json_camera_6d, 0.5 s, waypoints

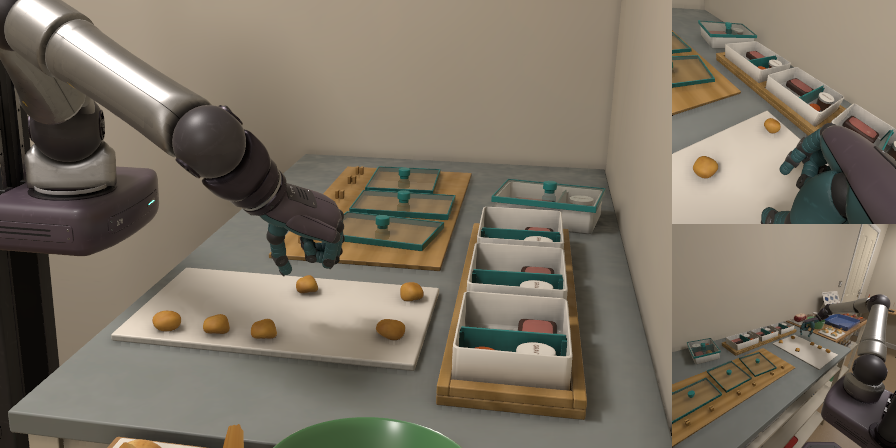R -36 48 1124, -4 77 64, 97 -13 22, 23, tips 15 20 125, 15 73 125, 6 44 74, -10 40 66, -21 39 59. Base. Camera 1322, 0 -96 -30
{"arm": {"position": [-0.036, 0.048, 1.124], "rotation": [-0.250, -0.626, 0.738, 0.967, -0.131, 0.217], "gripper": 0.023, "thumb": [0.015, 0.020, 0.125], "index": [0.015, 0.073, 0.125], "middle": [0.006, 0.044, 0.074], "ring": [-0.010, 0.040, 0.066], "little": [-0.021, 0.039, 0.059]}, "base": [0.000, 0.000, 0.000]}

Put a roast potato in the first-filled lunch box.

{"arm": {"position": [-0.088, 0.089, 1.093], "rotation": [-0.095, -0.733, 0.673, 0.994, -0.104, 0.028], "gripper": 0.023, "thumb": [0.015, 0.020, 0.125], "index": [0.015, 0.074, 0.125], "middle": [0.006, 0.044, 0.074], "ring": [-0.010, 0.040, 0.065], "little": [-0.021, 0.039, 0.059]}, "base": [0.000, 0.000, 0.000]}
